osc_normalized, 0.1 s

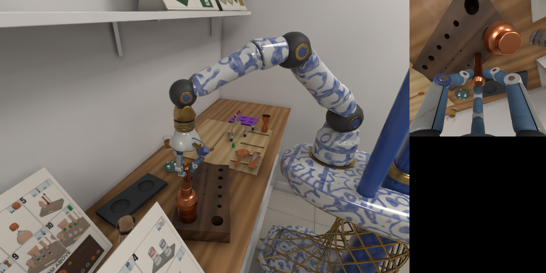R 429 430 179, 2 1 -100, 71 70 2, 19, tips 0 -16 146, 16 9 146, -15 9 146. Base. Camera 58 852 616, 50 -71 -49, -82 -57 -1

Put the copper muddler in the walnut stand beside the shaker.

[0.000, 0.000, 0.000, 0.000, 0.000, 0.000, 0.73, 0.000, 0.000, 0.000, 0.013, 0.000, 0.000, -0.013, 0.000, 0.000, 0.000, 0.000, 0.000]
